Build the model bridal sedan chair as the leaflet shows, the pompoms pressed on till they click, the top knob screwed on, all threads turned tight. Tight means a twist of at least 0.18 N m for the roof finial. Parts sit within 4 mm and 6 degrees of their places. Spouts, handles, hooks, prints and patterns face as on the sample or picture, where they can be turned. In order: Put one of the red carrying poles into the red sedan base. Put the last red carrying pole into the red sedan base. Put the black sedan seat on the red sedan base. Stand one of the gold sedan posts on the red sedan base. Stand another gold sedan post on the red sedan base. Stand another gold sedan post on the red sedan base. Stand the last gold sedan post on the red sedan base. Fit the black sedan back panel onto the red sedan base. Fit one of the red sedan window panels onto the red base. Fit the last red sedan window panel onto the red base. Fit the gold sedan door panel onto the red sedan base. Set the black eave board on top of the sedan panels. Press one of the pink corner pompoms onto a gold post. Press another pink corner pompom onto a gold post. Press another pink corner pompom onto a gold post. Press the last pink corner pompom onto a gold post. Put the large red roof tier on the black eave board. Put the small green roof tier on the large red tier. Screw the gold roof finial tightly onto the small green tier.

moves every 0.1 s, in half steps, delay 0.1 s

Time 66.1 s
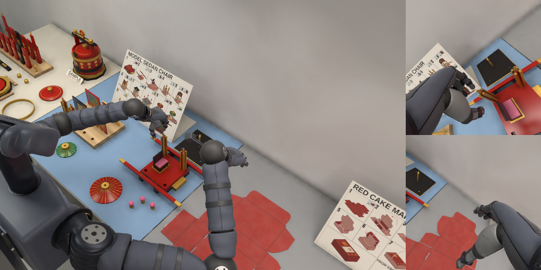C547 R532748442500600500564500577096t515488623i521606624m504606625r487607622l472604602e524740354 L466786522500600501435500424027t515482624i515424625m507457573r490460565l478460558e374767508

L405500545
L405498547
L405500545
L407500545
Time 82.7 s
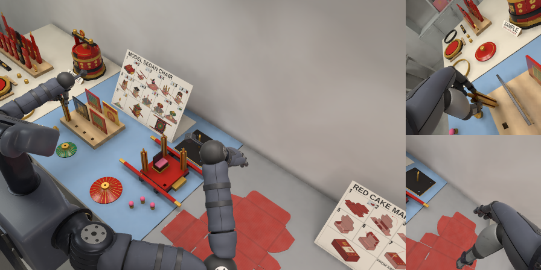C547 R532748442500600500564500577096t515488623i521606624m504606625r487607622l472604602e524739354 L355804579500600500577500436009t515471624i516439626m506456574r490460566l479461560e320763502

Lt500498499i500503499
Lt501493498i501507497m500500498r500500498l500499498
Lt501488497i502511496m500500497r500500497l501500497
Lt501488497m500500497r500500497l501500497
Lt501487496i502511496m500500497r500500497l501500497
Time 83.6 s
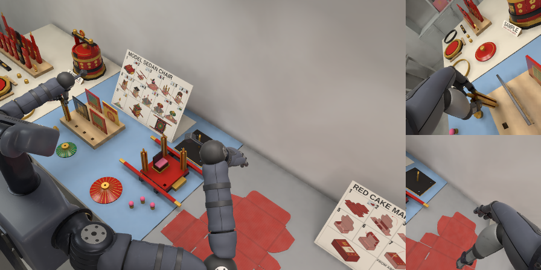C547 R532748442500600500564500577096t515488623i521606624m504606625r487607622l472604602e524739354 L355804579500600500577500436006t515469624i516440625m507456568r491460560l479461554e320763502

Lm500500497r500499498l500499498
L500496500m500500497
L500478500
L501458498m500499498r499499499l500499499
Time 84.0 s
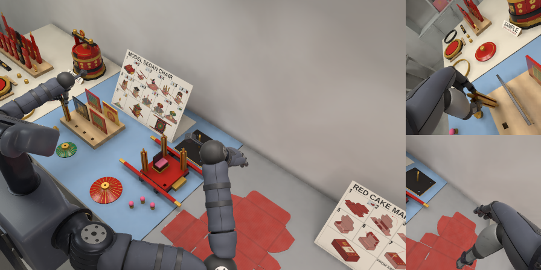C547 R532748442500600500564500577096t515488623i521606624m504606625r487607622l472604602e524739354 L355804579500600500577500436007t516470624i516440625m507456564r491459558l479460552e320763502

L512448482500506500500
L525446462500514500500
L539460439500522500500r500499499l500499499e473482493
L553476421500528500500t501490497e472488489
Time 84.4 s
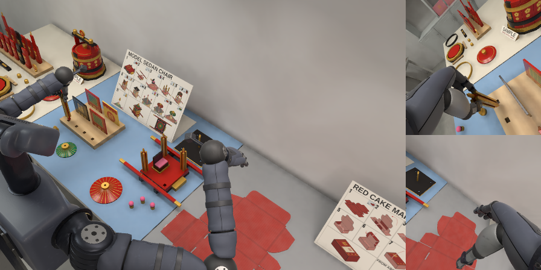C547 R532748442500600500564500577096t515488623i521606624m504606625r487607622l472604602e524740354 L359793573500600500572500431007t516470624i516440625m507455563r490459557l478459551e316759502

L558490411498530501500t501488497i501512496r500498499e478496489
L559494409498530501500t502486496i502514495e485500492
L559496409498530499500t502484495i503515494
L559496409498530499500t502482495i503517494
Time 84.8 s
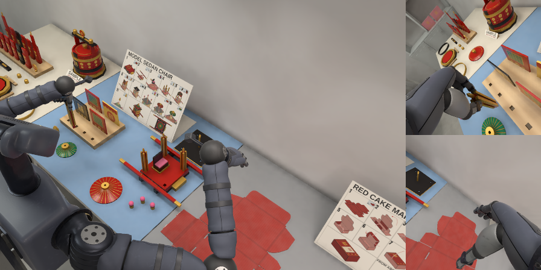C547 R532748442500600500564500577096t515488623i521606624m504606625r487607622l472604602e524740354 L371790554500600501555501416007t516469624i516441625m507455563r490457556l478458551e313759500

L562494410498530499500t502481494i503519493e509504504
L565496413498530501500e518498512
L570494416500530500500e526496520
L573494419499530498500t501484495i502516494e538496525
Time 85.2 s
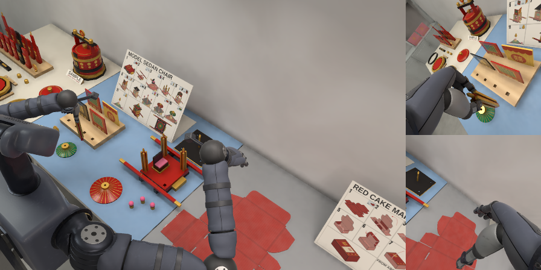C547 R532748442500600500564500577096t515488623i521606624m504606625r487607622l472604602e524740354 L385789534499600500534500406006t516469624i516441625m507455563r490457556l478458551e317759502

L576494423498530499500t502482494i503518493e552494529
L581494427498530501500t502481494i503519493e565482538
L585494433498532501500t502483494i503517493e573478538
L586494436498532501500t502481493i503519492e580480534
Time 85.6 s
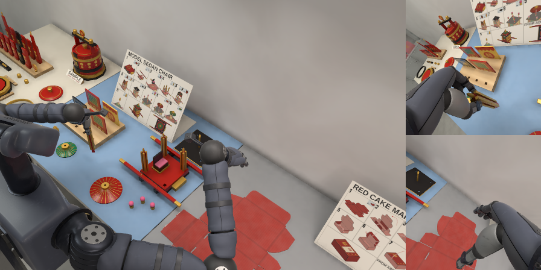C547 R532748442500600500564500577096t515488623i521606624m504606625r487607622l472604602e524740354 L402788518499600500512500401006t516469624i516441625m507455563r490457556l478458551e331757510

L589494440499530498500t502481494e589486527
L593494445499530498500t502483495i503517494e593484522
L597494452498530499500t502485496i502515495e594472517
L600494455498530501500t501487496i501513495e592454518
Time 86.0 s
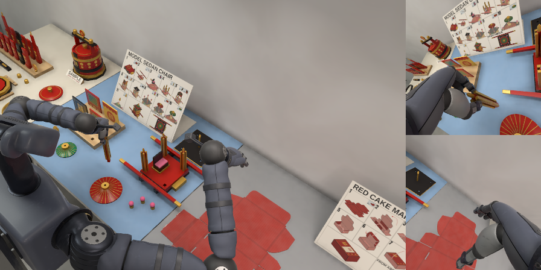C547 R532748442500600500564500577096t515488623i521606624m504606625r487607622l472604602e524740354 L422787505500600500488500401006t516469624i517441626m507455563r490457556l478458551e351752515

L601494461500530500500t502485495i502515494e593444511
L600492466499530498500t502483494i503517493e584450503
L601492467499530498500t502481494i503519493e579472494
L601494467499530498500e579488486
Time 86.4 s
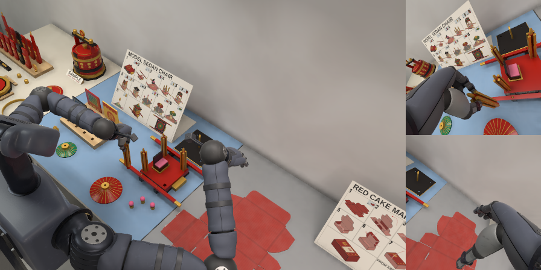C547 R532748442500600500564500577096t515488623i521606624m504606625r487607622l472604602e524740354 L445785497499600500466500406006t516469624i517441625m507455563r490457556l478458551e371742516

L603500467499530498500
L601506467499530498500
L595520469499530498500
L586534474499528498500
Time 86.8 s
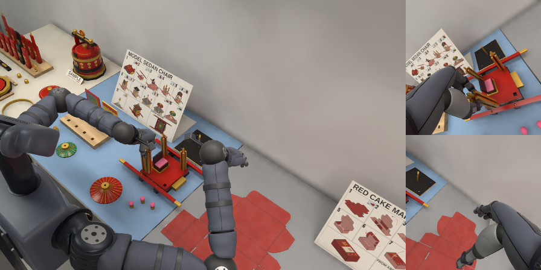C547 R532748442500600500564500577096t515488623i521606624m504606625r487607622l472604602e524740354 L467786490499600500446499416006t516469624i516441626m507455563r490457556l478458551e387743511

L557544482499520498500
L529544492499512498500
L510530497
Lt502484495i502516494
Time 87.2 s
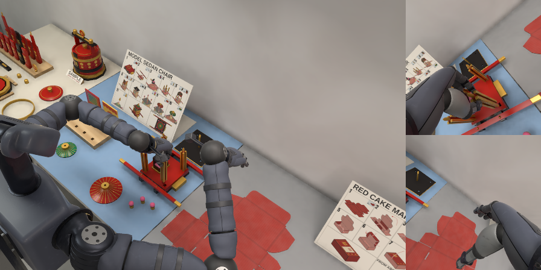C547 R532748442500600500564500577096t515488623i521606624m504606625r487607622l472604602e524740354 L478795487499600500435499424006t516469624i516441626m507455563r490457556l478458551e392747508

Lt501490497i501510496
Lt501492498i501508497
hold
L498504501501500498500
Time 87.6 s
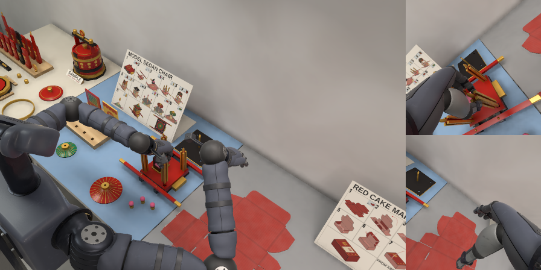C547 R532748442500600500564500577096t515488623i521606624m504606625r487607622l472604602e524740354 L479795486500600500435500424007t516469624i516440625m507455563r490457556l478458551e392747508

L498506501
L498508501501500498500
L498508501
L498510501
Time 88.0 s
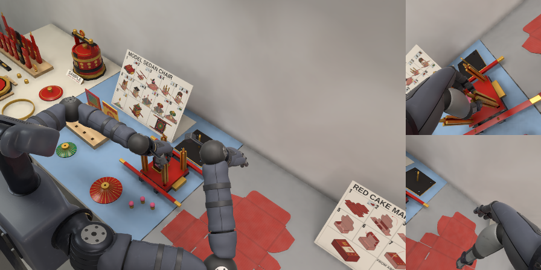C547 R532748442500600500564500577096t515488623i521606624m504606625r487607622l472604602e524740354 L478797487501600501435501424007t516470624i516440625m507455563r490457556l478458551e391749508

L500512500
L500512500
L498516501t501489497i501510497
L499498502t501487496i502512496
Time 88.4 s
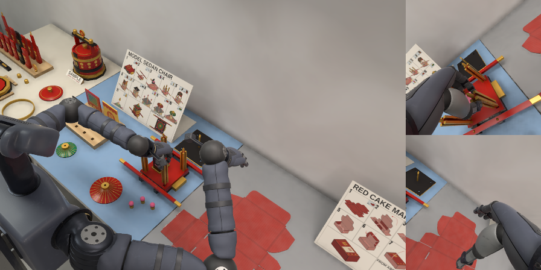C547 R532747442500600500564500577096t515488623i521606624m504606625r487607622l472604602e524740354 L478798486502600501435502424007t516470624i516441625m507455563r490457556l478458551e391750508

hold
hold
L499500498
hold
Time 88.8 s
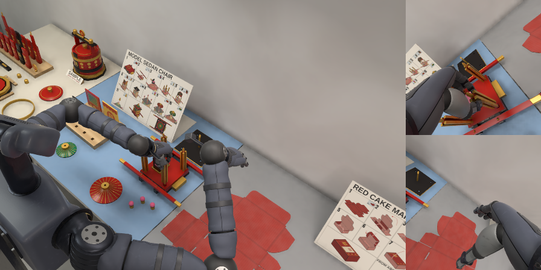C547 R532748442500600500564500577096t515488623i521606624m504606625r487607622l472604602e524740354 L478798487501600501435501424007t516469624i516440625m507455563r490457556l478458551e391749508

hold
L500494500t501492498i501508498
L500488500
L500490500
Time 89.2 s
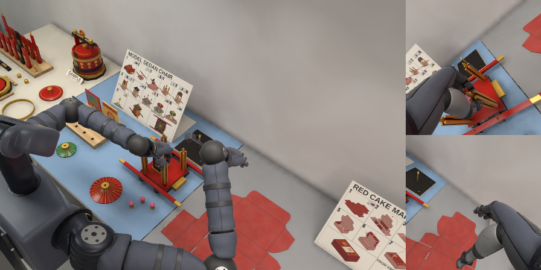C547 R532748442500600500564500577096t515488623i521606624m504606625r487607622l472604602e524740354 L478797487501600501435501424007t516469624i516440626m507455563r490457556l478458551e391749508

Li502509497
L498498501
hold
hold
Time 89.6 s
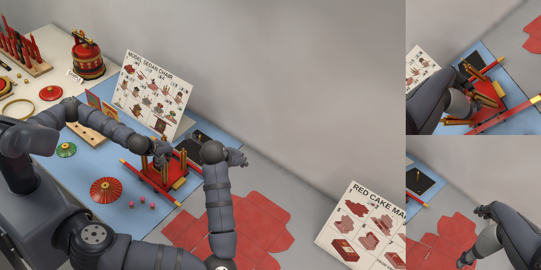C547 R532748442500600500564500577096t515488623i521606624m504606625r487607622l472604602e524740354 L478796487501600501435501424007t516469624i516440625m507455563r490457556l478458551e391749508

hold
L500502500502498499500
L500506500
L500508500502498499500
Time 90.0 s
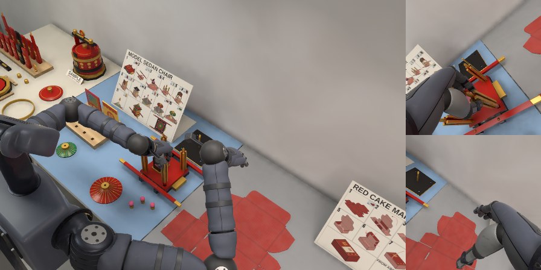C547 R532748442500600500564500577096t515488623i521606624m504606625r487607622l472604602e524740354 L478797487501600502436502424007t516469624i516440625m507455563r490457556l478458551e391749508

L500508500502498499500
L500510500
L500512500
L500512500
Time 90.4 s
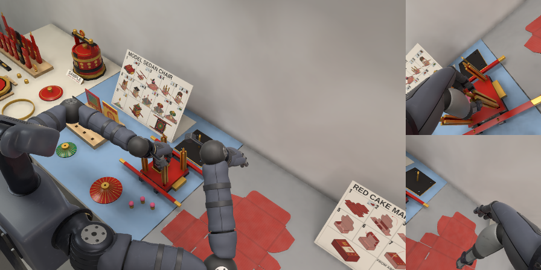C547 R532748442500600500564500577096t515488623i521606624m504606625r487607622l472604602e524740354 L478798487502600502436503423007t516469624i516440625m507455563r490457556l478458551e391750508

L500500500t501490497i501510497
Lt501488497i501511497
L500500500
hold
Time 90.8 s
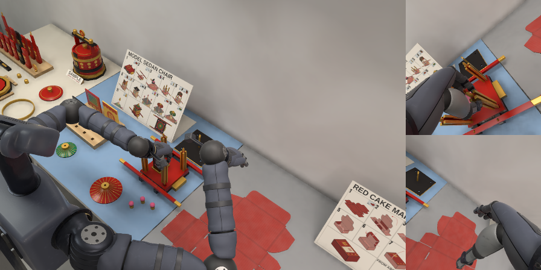C547 R532748442500600500564500577096t515488623i521606624m504606625r487607622l472604602e524740354 L478799487502600502436503423007t516469624i516440626m507455563r490457556l478458551e391750508

Lt501489497i502512496
hold
Lt500491497i501510496
L500494500t500492498i501509497
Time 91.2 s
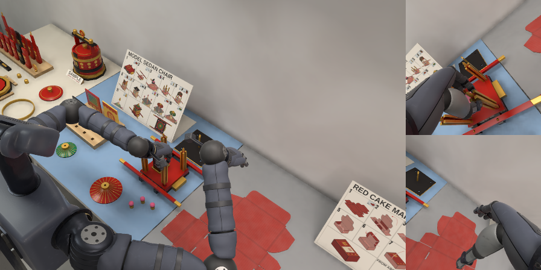C547 R532748442500600500564500577096t515488623i521606624m504606625r487607622l472604602e524740354 L478798487502600502436503423007t516469624i516441625m507455563r490457556l478458551e391750508

L500488500
L500490500i501508498
hold
L500498500
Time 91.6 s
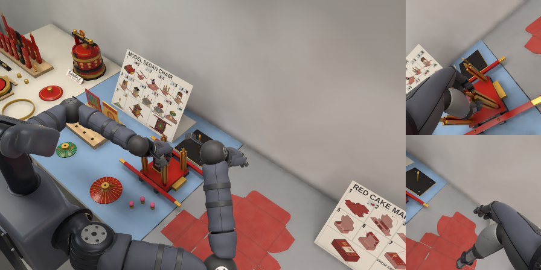C547 R532748442500600500564500577096t515488623i521606624m504606625r487607622l472604602e524740354 L478797487502600502436503423007t516469624i516440626m507455563r490457556l478458551e392749508

hold
hold
L499502498499500498500
L498504499
L498506501501500498500
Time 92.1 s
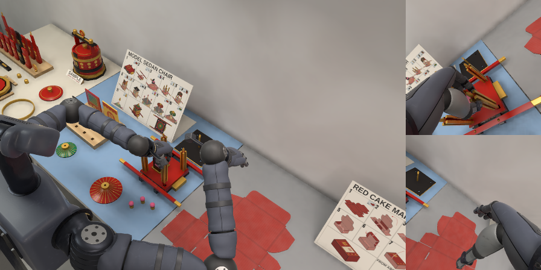C547 R532748442500600500564500577096t515488623i521606624m504606625r487607622l472604602e524740354 L478797487502600502436503423007t516469624i516440626m507455563r490457556l478458551e391750508

L500508500501500496500
L500510500
L498510501
L500510500
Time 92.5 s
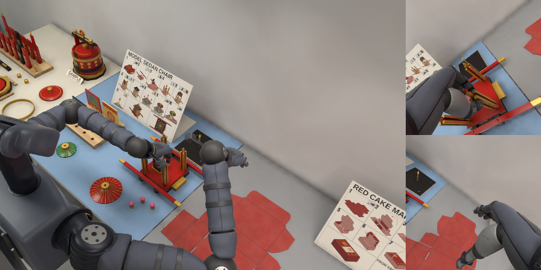C547 R532748442500600500564500577096t515488623i521606624m504606625r487607622l472604602e524740354 L478799487504600503436505423007t516469624i516440626m507455563r490457556l478458551e390751508

L499512498
L500498500t501490497i502511496
L498496501
hold
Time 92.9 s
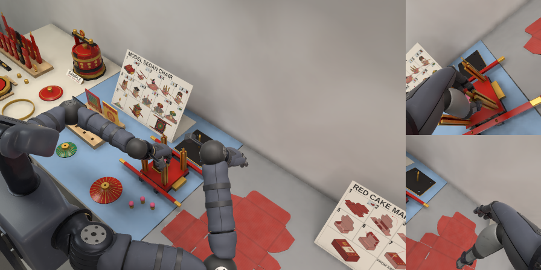C547 R532748442500600500564500577096t515488623i521606624m504606625r487607622l472604602e524740354 L478799487504600503436505423007t516469624i516440625m507455563r490457556l478458551e390752508

Lt501489497
hold
hold
L500490500t501487496i502512496
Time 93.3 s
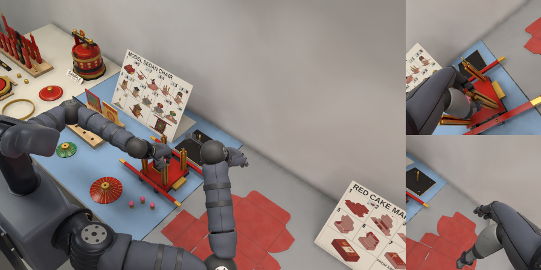C547 R532748442500600500564500577096t515488623i521606624m504606625r487607622l472604602e524740354 L478799487504600503436505423007t516470624i516441625m507455563r490457556l478458551e390752508

L500486500t501485495i502514495
L500486500t501483495i502516494
Lt501486496i502514495
Lt500492498i501508498
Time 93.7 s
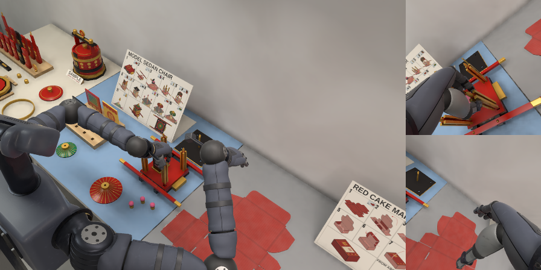C547 R532748442500600500564500577096t515488623i521606624m504606625r487607622l472604602e524740354 L478797487504600503436505423006t516469624i516441625m507455563r490457556l478458551e390751508

hold
L500502500t501492498
L501504502498502501500
L499508504
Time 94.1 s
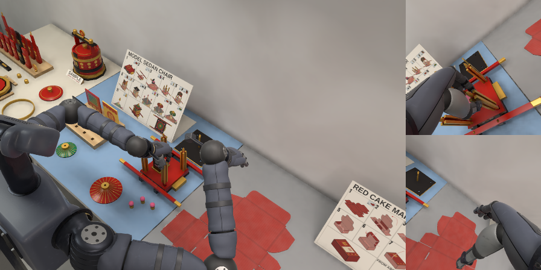C547 R532748442500600500564500577096t515488623i521606624m504606625r487607622l472604602e524740354 L478797487504600502436505423007t515469624i515440626m507455563r490457556l478458551e390751508

L499510504
L501510502
L500510500
L500512500t501491498i502510497
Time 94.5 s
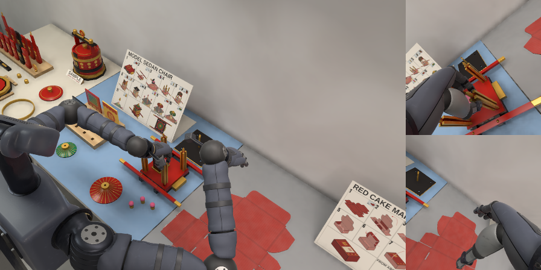C547 R532748442500600500564500577096t515488623i521606624m504606625r487607622l472604602e524740354 L478799488504600502436504424007t516469624i516440626m507455563r490457556l478458551e390752508

L500500500t501488497i502513496
Lt501487496i502514495
hold
hold
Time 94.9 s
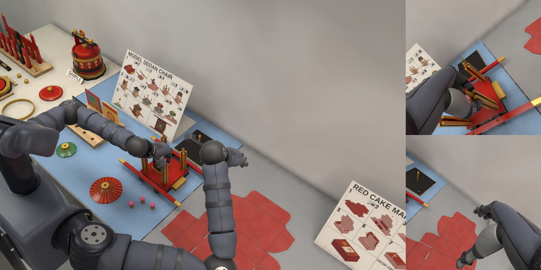C547 R532748442500600500564500577096t515488623i521606624m504606625r487607622l472604602e524740354 L479799488504600502436504424007t516469624i516441626m507455563r490457556l478458551e390752508

hold
hold
L498492501t501490497i502510496
L498486501t500492498i501508497
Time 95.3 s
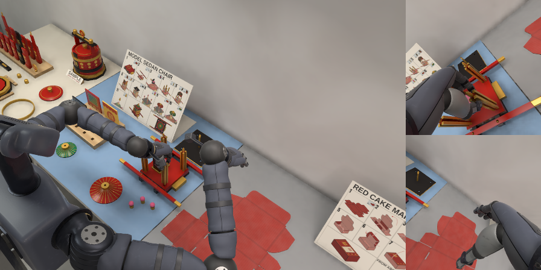C547 R532748442500600500564500577096t515488623i521606624m504606625r487607622l472604602e524740354 L478799487504600502436504424007t516469624i516441625m507455563r490457556l478458551e390752508

L500486500t500491498i501509497
Lt501489497i502512496
Lt501490497i502510497
Lt500492498i501509498
